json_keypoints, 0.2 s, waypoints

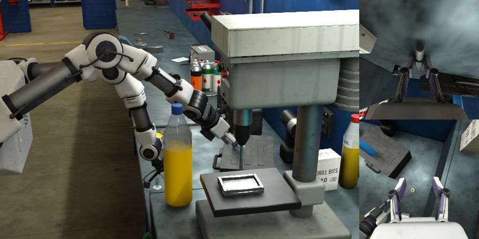R 781 -50 269, 63 23 -74, 34 -94 0, 62. L 650 82 23, 56 -11 -82, 7 99 -9, 25. Camera 416 -1383 909, 13 92 -37, 99 -15 -2
{"right": {"points": [706.0, -77.5, 358.0, 767.3, -11.2, 268.8, 795.4, -88.8, 268.6]}, "left": {"points": [582.7, 95.6, 121.5, 651.1, 104.8, 20.8, 648.0, 59.9, 24.7]}}

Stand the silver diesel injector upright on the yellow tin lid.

{"right": {"points": [706.2, -77.4, 357.9, 767.5, -11.1, 268.7, 795.5, -88.6, 268.5]}, "left": {"points": [582.8, 96.1, 121.2, 650.7, 99.2, 20.9, 648.3, 65.9, 23.9]}}
